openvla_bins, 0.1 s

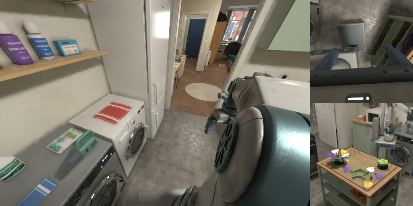R 305 132 491, 0 81 59, 100 -4 5, 110. Base. Camera 707, 0 -81 -59

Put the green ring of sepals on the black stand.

128 128 128 128 128 128 255 134 128 120
